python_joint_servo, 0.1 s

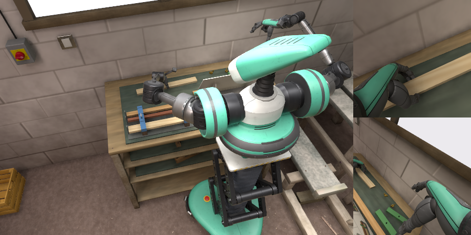R joints 57 62 -29 100 85 -68 5, 546 -270 351, 15 27 -95, 89 38 25, 96, tips 15 -12 123, 24 105 124, 6 106 125, -10 40 66, -21 39 60. L joints 82 40 -111 58 95 -21 29, 655 263 28, 3 -28 -96, -100 -6 -1, 38, tips 15 -22 124, 24 -75 125, 6 -75 125, -10 -40 59, -21 -40 53. Torso joints 333. Base. Camera -578 442 1141, 64 -12 -76, -23 -97 -4
right.servo_j([0.989, 1.090, -0.504, 1.742, 1.486, -1.182, 0.087])
right.gripper.move(0.096)
right.move_thumb(0.015, -0.012, 0.123)
right.move_index(0.024, 0.105, 0.124)
right.move_middle(0.006, 0.106, 0.125)
right.move_ring(-0.010, 0.040, 0.066)
right.move_little(-0.021, 0.039, 0.060)
left.servo_j([1.423, 0.702, -1.929, 1.020, 1.666, -0.371, 0.498])
left.gripper.move(0.038)
left.move_thumb(0.015, -0.022, 0.124)
left.move_index(0.024, -0.075, 0.125)
left.move_middle(0.006, -0.075, 0.125)
left.move_ring(-0.010, -0.040, 0.059)
left.move_little(-0.021, -0.040, 0.053)
torso.move(0.333)
base.move(0.000, 0.000, 0.000)

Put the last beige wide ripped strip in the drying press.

right.servo_j([0.990, 1.089, -0.504, 1.742, 1.486, -1.183, 0.088])
right.move_index(0.023, 0.106, 0.124)
left.servo_j([1.426, 0.705, -1.927, 1.023, 1.667, -0.379, 0.498])
left.gripper.move(0.023)
left.move_thumb(0.017, -0.044, 0.118)
left.move_index(0.022, -0.060, 0.122)
left.move_middle(0.006, -0.065, 0.122)
left.move_ring(-0.010, -0.041, 0.057)
